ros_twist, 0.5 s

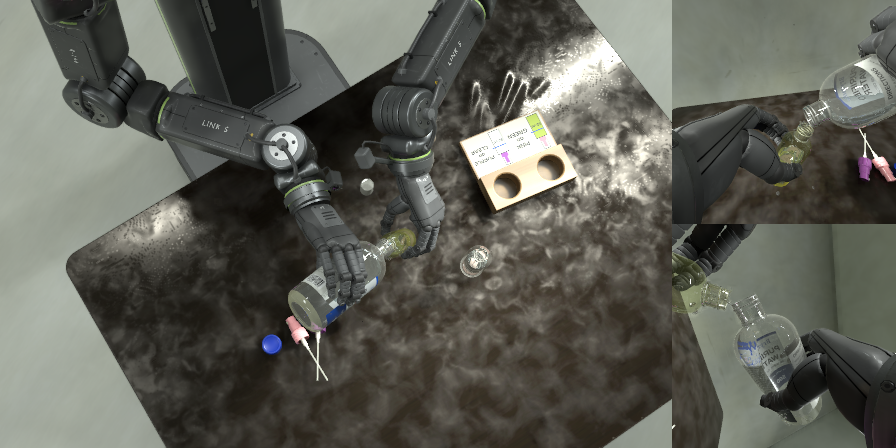R 513 -133 208, 73 -50 -47, 66 34 67, 54, tips 15 6 105, 17 72 105, 3 74 105, -11 74 102, -24 70 92. L 492 -13 135, 19 -55 -82, -97 -24 -6, 31, tips 13 -15 104, 20 -59 105, 5 -58 105, -9 -35 47, -18 -35 43. Base. Camera 662 -230 1287, -20 13 -97, 54 84 0

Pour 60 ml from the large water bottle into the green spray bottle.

right_twist: {linear: {x: 0.000, y: 0.000, z: 0.000}, angular: {x: 0.00, y: 0.00, z: 0.00}}
right_gripper: {position: 0.040}
right_thumb: {thumb_x: 0.000, thumb_y: 0.000, thumb_z: 0.000}
right_index: {index_x: 0.000, index_y: 0.000, index_z: 0.000}
right_middle: {middle_x: 0.000, middle_y: 0.000, middle_z: 0.000}
right_ring: {ring_x: 0.000, ring_y: 0.000, ring_z: 0.000}
right_little: {little_x: 0.000, little_y: 0.000, little_z: 0.000}
left_twist: {linear: {x: 0.000, y: 0.000, z: 0.000}, angular: {x: 0.00, y: 0.00, z: 0.00}}
left_gripper: {position: 0.016}
left_thumb: {thumb_x: 0.000, thumb_y: 0.000, thumb_z: 0.000}
left_index: {index_x: 0.000, index_y: 0.002, index_z: 0.000}
left_middle: {middle_x: 0.000, middle_y: 0.002, middle_z: 0.000}
left_ring: {ring_x: 0.000, ring_y: 0.000, ring_z: 0.000}
left_little: {little_x: 0.000, little_y: 0.000, little_z: 0.000}
cmd_vel: {linear: {x: 0.000, y: 0.000}, angular: {z: 0.000}}
